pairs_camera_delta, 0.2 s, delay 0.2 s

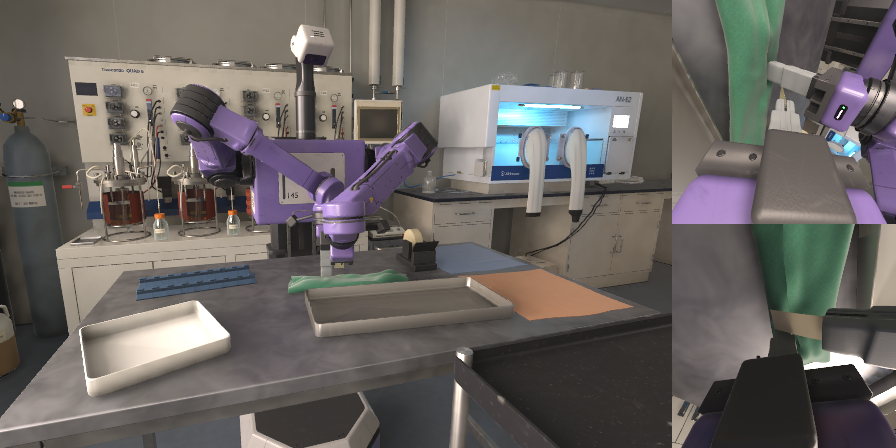R -24 123 924, 1 100 5, 4 5 -100, 0. L 9 78 874, -3 43 90, -3 -90 43, 2. Base. Camera 330, 0 -98 -20

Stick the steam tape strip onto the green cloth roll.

R: position x=+0 y=+2 z=-1 rotation rx=+0.1 ry=+0.0 rz=+0.1 | L: position x=+0 y=+15 z=+8 rotation rx=+4.1 ry=-0.1 rz=+0.5 grip=-1
